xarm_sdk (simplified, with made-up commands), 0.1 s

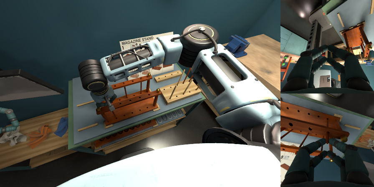R 404 69 1041, 24 7 -97, -32 95 -1, 4, tips 19 -10 131, 19 11 131, -19 5 130, -19 -6 130. L 347 383 1103, -30 -53 -79, 87 -50 0, 0, tips 19 8 130, 19 -5 131, -19 -7 131, -19 6 130. Base. Head -16 57. Camera 121 -17 1472, 53 -16 -84, -28 -96 0
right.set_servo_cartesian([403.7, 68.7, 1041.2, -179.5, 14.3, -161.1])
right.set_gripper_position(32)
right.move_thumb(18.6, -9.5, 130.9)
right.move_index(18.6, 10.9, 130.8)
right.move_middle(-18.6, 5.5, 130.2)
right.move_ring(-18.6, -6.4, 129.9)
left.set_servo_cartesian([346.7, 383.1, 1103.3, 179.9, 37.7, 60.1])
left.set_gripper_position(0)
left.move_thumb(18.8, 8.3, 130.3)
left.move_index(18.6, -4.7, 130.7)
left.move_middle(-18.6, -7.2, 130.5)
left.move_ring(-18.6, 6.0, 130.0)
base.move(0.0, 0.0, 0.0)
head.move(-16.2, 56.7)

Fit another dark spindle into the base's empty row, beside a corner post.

right.set_servo_cartesian([403.9, 68.3, 1035.6, -179.6, 14.4, -161.0])
right.set_gripper_position(0)
right.move_thumb(18.6, -3.0, 128.4)
right.move_index(18.6, 0.5, 126.3)
right.move_middle(-18.6, -2.3, 126.4)
right.move_ring(-18.6, 1.2, 126.2)
left.set_servo_cartesian([346.6, 382.8, 1103.4, 179.9, 37.6, 60.1])
left.move_thumb(18.8, 5.9, 129.3)
left.move_index(18.6, -1.3, 129.3)
left.move_middle(-18.6, -3.4, 129.2)
left.move_ring(-18.6, 2.8, 129.0)
base.move(0.0, 0.1, 0.0)
